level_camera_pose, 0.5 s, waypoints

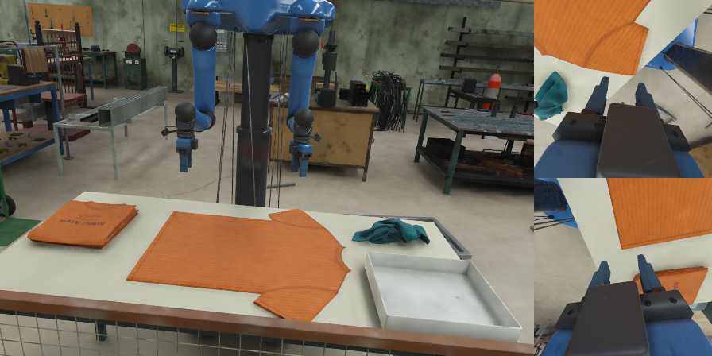R -292 525 1498, 0 100 0, -8 0 -100, 51. L 163 524 1524, 0 100 0, -47 0 89, 50. Base. Camera 736, 2 35 94, 100 -6 0
R427631624500600500492500400051 L541631631500600500453500589050 B500500500

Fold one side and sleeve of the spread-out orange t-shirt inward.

R427664624500600500492500400051 L541664631500600500453500589050
